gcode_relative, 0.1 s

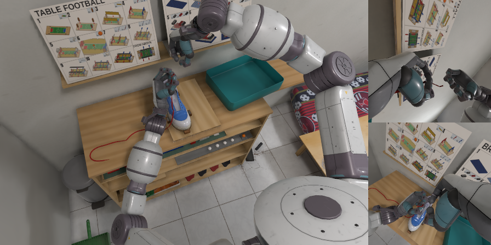R 800 40 1215, -17 14 -98, 97 21 -13, 3, tips 24 42 133, 27 75 135, 9 54 93. L 828 51 1137, -9 -70 71, -98 -5 -17, 0, tips 25 -50 133, 32 -64 135, 9 -55 79. Base. Camera 176 271 1826, 51 -20 -84, -37 -93 0

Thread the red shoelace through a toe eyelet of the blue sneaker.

T1 G91 G1 X0.0 Y0.0 Z0.0 A0.0 B0.0 C0.0 S2.8
T2 G91 G1 X7.6 Y-7.1 Z-5.5 A5.4 B-1.3 C3.8 S0.0
